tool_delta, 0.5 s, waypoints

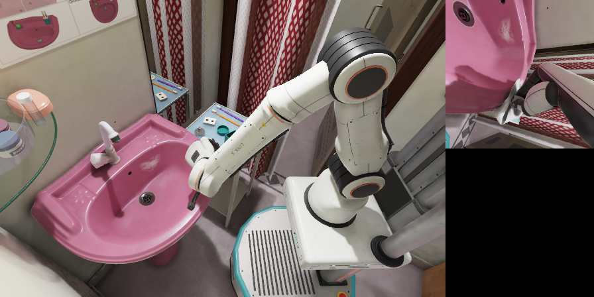R 14 747 571, 48 74 47, -70 0 71, 0, tips 20 54 177, 25 73 179, 5 69 176, -18 69 173, -39 72 155. Base. Camera 1572, 5 75 65, 100 -7 0

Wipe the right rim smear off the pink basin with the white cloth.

R492538508500500500501t505536485i502478491m501494497r500500500 B500500500
